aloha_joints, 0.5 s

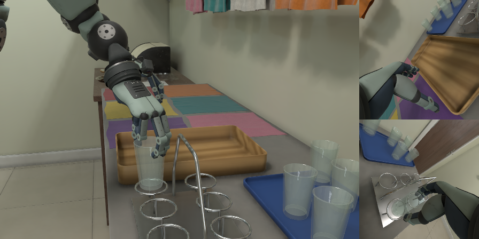R joints 136 -16 48 103 68 -22 63, 462 -52 123, 0 0 -100, 61 -79 1, 47, tips 13 5 105, 20 65 105, 5 64 105, -8 36 46. L joints 160 2 -10 138 -8 14 -9, 433 238 137, 0 0 -100, -100 0 0, 81, tips 13 10 103, 18 -89 104, 3 -89 105, -11 -90 102. Torso joints 674. Base. Camera 479 -606 342, 6 95 -29, 100 -6 0
[2.801, 0.030, -0.178, 2.404, -0.136, 0.242, -0.156, 1.00, 0.013, 0.010, 0.103, 0.018, -0.089, 0.104, 0.003, -0.089, 0.105, -0.011, -0.090, 0.102, 2.381, -0.274, 0.841, 1.789, 1.180, -0.377, 1.103, 0.58, 0.013, 0.005, 0.105, 0.020, 0.065, 0.105, 0.005, 0.064, 0.105, -0.008, 0.036, 0.046, 0.674, 0.000, 0.000, 0.000]

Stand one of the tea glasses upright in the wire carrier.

[2.801, 0.030, -0.179, 2.404, -0.136, 0.242, -0.157, 1.00, 0.013, 0.010, 0.103, 0.018, -0.089, 0.104, 0.003, -0.089, 0.105, -0.011, -0.090, 0.102, 2.352, -0.284, 0.828, 1.790, 1.171, -0.353, 1.124, 0.40, 0.014, 0.020, 0.104, 0.020, 0.059, 0.104, 0.005, 0.056, 0.103, -0.008, 0.035, 0.047, 0.674, 0.000, 0.000, 0.000]
